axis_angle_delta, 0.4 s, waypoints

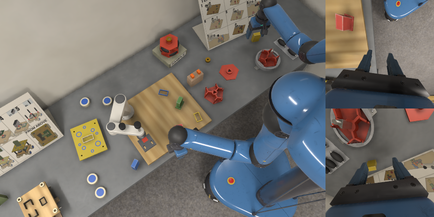R 575 -306 116, 3 2 -100, 41 91 3, 70. L 292 413 134, 0 0 -100, -98 22 0, 44. Base. Camera 4 615 1400, 36 -19 -91, -57 -82 -5

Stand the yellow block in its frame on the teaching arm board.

right position: 1.7 -5.4 -3.2; rotation: -0.49 0.58 -0.66 2.9
left position: 0.0 0.0 0.1; rotation: 0.02 1.00 -0.06 0.2
base: 0.0 0.0 0.0
